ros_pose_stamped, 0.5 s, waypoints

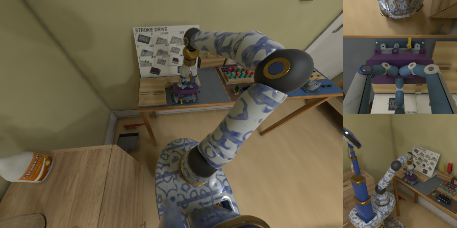R 464 -72 90, -1 0 -100, 63 78 -1, 8, tips 0 -11 131, 8 3 130, -14 8 133. Base. Head -14 57. Camera 8 134 563, 52 -13 -84, -25 -97 0
pose: {position: {x: 0.4640, y: -0.0717, z: 0.0902}, orientation: {x: -0.332, y: -0.943, z: 0.002, w: 0.004}}
gripper: {position: 0.0081}
thumb: {thumb_x: 0.0000, thumb_y: -0.0111, thumb_z: 0.1314}
index: {index_x: 0.0082, index_y: 0.0029, index_z: 0.1300}
middle: {middle_x: -0.0144, middle_y: 0.0077, middle_z: 0.1327}
base: {forward: 0.0000, left: 0.0000, turn_left: 0.000}
head: {pan: -0.251, tilt: 1.001}

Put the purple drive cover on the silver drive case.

pose: {position: {x: 0.4652, y: -0.0719, z: 0.0766}, orientation: {x: -0.332, y: -0.943, z: 0.001, w: -0.001}}
gripper: {position: 0.0000}
thumb: {thumb_x: 0.0000, thumb_y: -0.0064, thumb_z: 0.1277}
index: {index_x: 0.0032, index_y: 0.0018, index_z: 0.1260}
middle: {middle_x: -0.0034, middle_y: 0.0016, middle_z: 0.1258}
base: {forward: 0.0000, left: -0.0001, turn_left: 0.000}
head: {pan: -0.253, tilt: 1.000}
